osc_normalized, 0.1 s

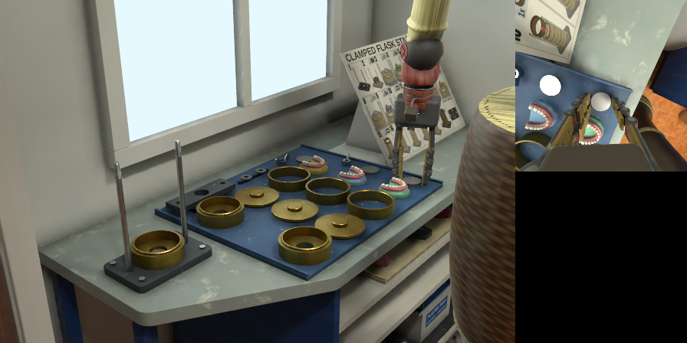R 481 -281 32, 0 0 -100, -90 -44 0, 45. Base. Camera -200 819 568, 68 -63 -38, -69 -73 -3

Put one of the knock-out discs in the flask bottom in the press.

[0.000, 0.000, 0.000, 0.000, 0.000, 0.000, 0.92, 0.000, 0.000, 0.000]
